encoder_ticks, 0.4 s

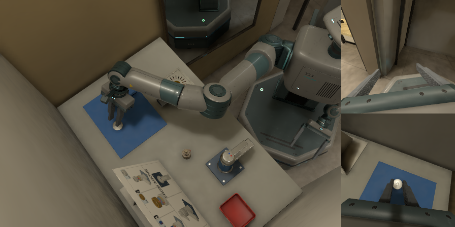R joints 115 11 87 77 89 86 -73, 586 -717 893, 40 -12 -91, -28 -96 0, 30. L joints -45 24 -38 120 -75 -31 -89, 233 110 350, 84 -21 -50, -11 -97 23, 128. Torso joints 400. Base. Camera 900 -233 2150, -31 -21 -93, -39 92 -7
3358,2168,3036,2924,3064,3029,1220,30,1539,2321,1617,3413,1199,1690,1034,128,400,0,0,2048

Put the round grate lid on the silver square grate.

3342,2169,3050,2935,3081,3012,1207,30,1539,2321,1617,3413,1199,1690,1034,128,400,0,0,2048
